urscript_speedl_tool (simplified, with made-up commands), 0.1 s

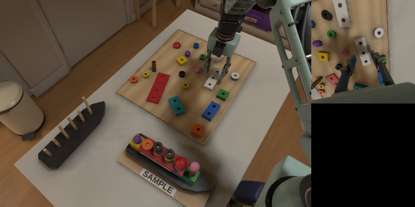R 225 698 617, 0 100 -1, 85 -1 -53, 54. Base. Camera 767, -2 83 55, 100 2 0

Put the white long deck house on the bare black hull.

speedl(in_tool([0.004, 0.003, 0.025, 0.00, 0.00, 0.00]), a=5)
rq_move(155)
set_base([0.000, 0.000, 0.00])
